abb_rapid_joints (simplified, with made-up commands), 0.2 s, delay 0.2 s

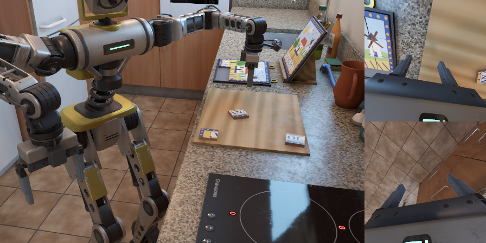R joints -33 118 22 101 111 -73 22, 410 -396 72, 0 0 -100, 0 100 0, 110. L joints 92 100 -87 115 -90 97 48, 296 471 62, -3 4 -100, 55 -83 -4, 67. Torso joints 400. Base. Camera 1072 -652 584, -63 62 -47, 69 72 1
T_ROB_R: MoveAbsJ [-32.8,118.1,22.5,101.5,111.1,-73.1,21.6], v10, fine, tool0;
T_ROB_R: g_MoveTo 110.0;
T_ROB_L: MoveAbsJ [92.4,99.7,-87.0,114.7,-89.7,97.1,48.4], v10, fine, tool0;
T_ROB_L: g_MoveTo 67.0;
Set_torso [400.4];
Set_base [0.0,0.0,0.0];

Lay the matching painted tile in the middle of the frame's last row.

T_ROB_R: MoveAbsJ [-32.8,118.1,22.5,101.4,111.2,-73.1,21.5], v10, fine, tool0;
T_ROB_L: MoveAbsJ [90.1,76.6,-85.3,102.5,-89.8,96.4,57.8], v500, fine, tool0;
